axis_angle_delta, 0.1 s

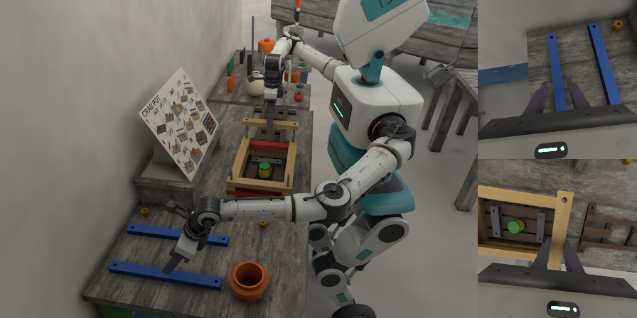R 354 -196 188, 0 0 -100, -25 -97 0, 31. L 716 401 79, 49 -12 -87, -24 -97 0, 49. Base. Camera 548 1055 900, -4 -81 -58, -100 5 -1

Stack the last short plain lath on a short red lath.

right position: 0.0 0.1 -0.4; rotation: 0.25 -0.97 -0.05 0.1; gripper: 1.7
base: 0.0 0.0 0.0
